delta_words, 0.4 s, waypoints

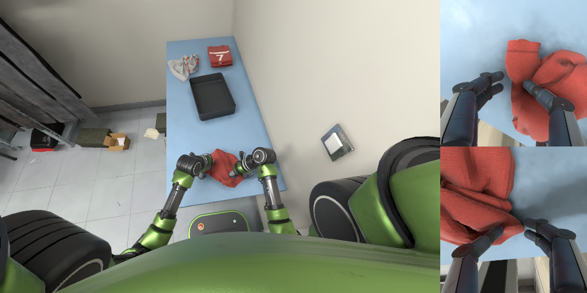R 104 805 254, 0 100 0, 99 0 13, 34, tips 0 -26 146, 12 25 146, -12 25 147. L -72 806 280, 0 100 0, 66 0 76, 32, tips 0 25 146, 12 -24 147, -12 -24 147. Base. Head -8 62. Camera 1658, 0 88 47, 100 0 0

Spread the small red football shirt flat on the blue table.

R left 1 down 7 away 1 tipnear 1 open 1t500500500i500500500m500500500 L down 6 near 1 tipaway 0 open 1t500500500i500500500m500500500
